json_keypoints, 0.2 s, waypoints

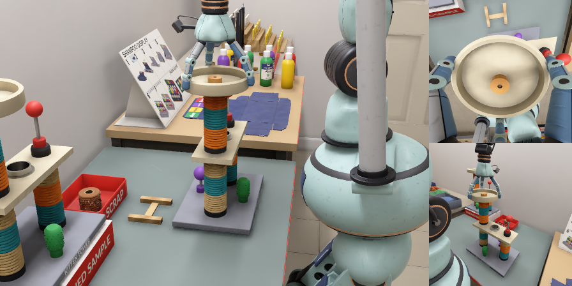R 278 109 383, 0 0 -100, -49 -87 0, 142, tips 0 -84 144, 72 42 144, -75 41 144. Base. Camera -96 1153 706, 31 -86 -40, -94 -34 0
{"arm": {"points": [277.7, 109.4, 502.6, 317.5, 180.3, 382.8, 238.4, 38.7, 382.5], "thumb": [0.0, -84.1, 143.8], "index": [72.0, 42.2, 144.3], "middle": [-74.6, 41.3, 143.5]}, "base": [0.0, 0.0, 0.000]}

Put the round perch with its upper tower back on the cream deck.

{"arm": {"points": [281.1, 108.9, 502.6, 342.7, 160.2, 382.1, 218.3, 56.4, 383.2], "thumb": [0.0, -86.2, 143.2], "index": [74.1, 42.7, 144.7], "middle": [-76.2, 41.8, 144.0]}, "base": [-0.1, 0.0, 0.000]}
